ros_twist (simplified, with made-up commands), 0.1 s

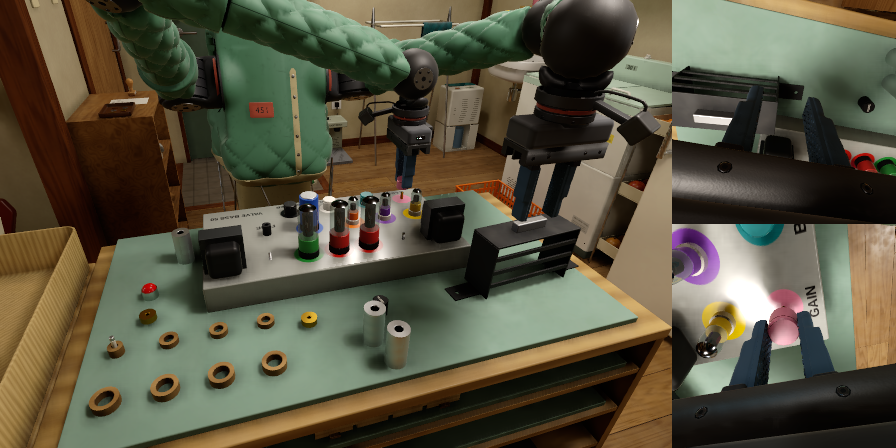R 577 205 109, 0 0 -100, -100 0 0, 24. L 908 246 209, 0 0 -100, 0 -100 0, 36. Base. Camera 1303 -129 470, -83 22 -51, 25 97 0

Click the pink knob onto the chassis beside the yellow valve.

right_twist: {linear: {x: 0.005, y: 0.004, z: -0.022}, angular: {x: 0.00, y: 0.00, z: 0.00}}
right_gripper: {position: 0.011}
left_twist: {linear: {x: 0.000, y: 0.000, z: 0.000}, angular: {x: 0.00, y: 0.00, z: 0.00}}
left_gripper: {position: 0.036}
cmd_vel: {linear: {x: 0.000, y: 0.000}, angular: {z: 0.00}}
